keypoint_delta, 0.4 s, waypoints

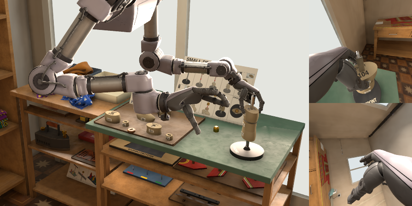R 176 495 1112, 62 32 -72, 69 -65 31, 96, tips 15 -12 123, 26 105 124, 5 106 125, -16 106 122, -40 102 103. L 428 694 1630, 5 90 -44, -99 0 -11, 52, tips 15 -13 124, 23 -79 125, 5 -80 125, -12 -43 55, -28 -40 51. Base. Camera 896, 1 38 93, 100 -2 0

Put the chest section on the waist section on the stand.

R500500500500501500500501500i500500500r500500500 L501508499488500501508500503t500507500i501493500m500493500r500501501l500501501 B500500501
